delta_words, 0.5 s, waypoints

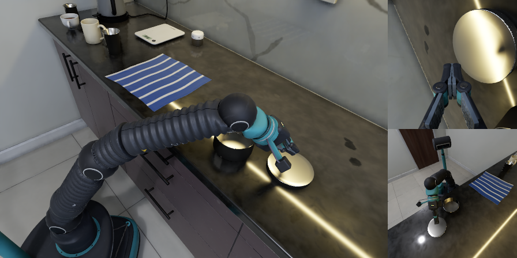R 282 458 414, 76 63 16, -63 77 -10, 0. Camera 539, 4 70 72, 100 -6 0

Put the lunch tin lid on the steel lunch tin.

R right 10 down 10 near 4 tipnear 2 cw 1 open 1
